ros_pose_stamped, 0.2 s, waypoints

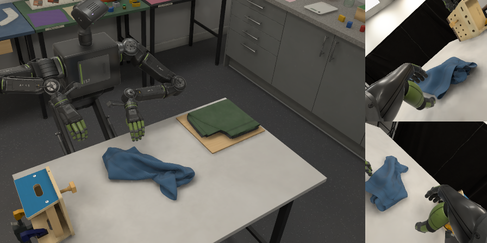R 421 -224 204, 18 4 -98, 97 18 18, 73, tips 15 3 125, 21 91 125, 4 90 125, -13 91 122, -27 90 109. L 426 33 72, 52 -16 -84, -79 28 -55, 57, tips 15 -12 124, 21 -85 126, 4 -82 125, -12 -82 121, -27 -84 109. Base. Camera 1728 -628 1315, -64 46 -62, 56 83 5
right_pose: {position: {x: 0.4212, y: -0.2239, z: 0.2045}, orientation: {x: 0.637, y: 0.766, z: 0.071, w: 0.057}}
right_gripper: {position: 0.0726}
right_thumb: {thumb_x: 0.0151, thumb_y: 0.0030, thumb_z: 0.1245}
right_index: {index_x: 0.0210, index_y: 0.0907, index_z: 0.1253}
right_middle: {middle_x: 0.0038, middle_y: 0.0903, middle_z: 0.1251}
right_ring: {ring_x: -0.0130, ring_y: 0.0908, ring_z: 0.1216}
right_little: {little_x: -0.0272, little_y: 0.0898, little_z: 0.1089}
left_pose: {position: {x: 0.4258, y: 0.0334, z: 0.0721}, orientation: {x: -0.557, y: 0.780, z: -0.228, w: 0.173}}
left_gripper: {position: 0.0567}
left_thumb: {thumb_x: 0.0150, thumb_y: -0.0117, thumb_z: 0.1244}
left_index: {index_x: 0.0207, index_y: -0.0848, index_z: 0.1256}
left_middle: {middle_x: 0.0043, middle_y: -0.0820, middle_z: 0.1254}
left_ring: {ring_x: -0.0121, ring_y: -0.0823, ring_z: 0.1215}
left_little: {little_x: -0.0271, little_y: -0.0842, little_z: 0.1092}
base: {forward: 0.0000, left: 0.0000, turn_left: 0.000}

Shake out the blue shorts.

right_pose: {position: {x: 0.4213, y: -0.2233, z: 0.2044}, orientation: {x: 0.642, y: 0.762, z: 0.068, w: 0.056}}
right_gripper: {position: 0.0723}
right_thumb: {thumb_x: 0.0155, thumb_y: 0.0035, thumb_z: 0.1245}
right_index: {index_x: 0.0209, index_y: 0.0910, index_z: 0.1252}
right_middle: {middle_x: 0.0039, middle_y: 0.0896, middle_z: 0.1252}
right_ring: {ring_x: -0.0129, ring_y: 0.0903, ring_z: 0.1216}
right_little: {little_x: -0.0280, little_y: 0.0933, little_z: 0.1074}
left_pose: {position: {x: 0.4244, y: 0.0302, z: 0.0582}, orientation: {x: -0.556, y: 0.780, z: -0.230, w: 0.174}}
left_gripper: {position: 0.0531}
left_thumb: {thumb_x: 0.0150, thumb_y: -0.0132, thumb_z: 0.1243}
left_index: {index_x: 0.0207, index_y: -0.0832, index_z: 0.1257}
left_middle: {middle_x: 0.0043, middle_y: -0.0807, middle_z: 0.1254}
left_ring: {ring_x: -0.0122, ring_y: -0.0809, ring_z: 0.1214}
left_little: {little_x: -0.0271, little_y: -0.0831, little_z: 0.1093}
base: {forward: 0.0002, left: 0.0002, turn_left: 0.000}
